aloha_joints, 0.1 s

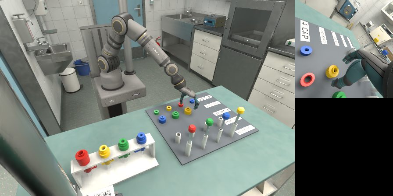R joints -29 27 12 109 -39 10 38, 440 316 68, 0 -1 -100, 81 59 0, 64, tips 12 1 104, 17 77 105, 3 78 105. Torso joints 573. Base. Camera 972 -144 595, -75 32 -58, 41 91 -3
[-0.501, 0.466, 0.203, 1.906, -0.684, 0.170, 0.662, 0.79, 0.012, 0.001, 0.104, 0.017, 0.077, 0.105, 0.003, 0.078, 0.105, 0.573, 0.000, 0.000, 0.000]

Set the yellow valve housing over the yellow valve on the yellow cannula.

[-0.553, 0.494, 0.158, 1.901, -0.707, 0.139, 0.689, 0.79, 0.012, 0.001, 0.104, 0.017, 0.077, 0.105, 0.003, 0.078, 0.105, 0.573, 0.000, 0.000, 0.000]
